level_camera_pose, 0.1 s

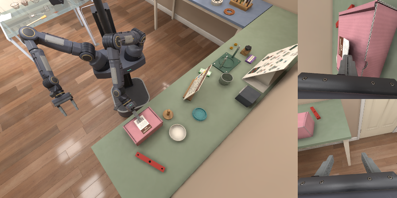R -572 849 367, 41 64 -65, -84 0 -54, 71. L -121 914 335, 55 50 -67, -32 87 38, 0. Base. Camera 1028, -5 88 47, 100 5 0
R357712342541564435416500446071 L470728334555550433468587538000 B500500500

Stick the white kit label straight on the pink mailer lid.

L470730334555550433468587538000
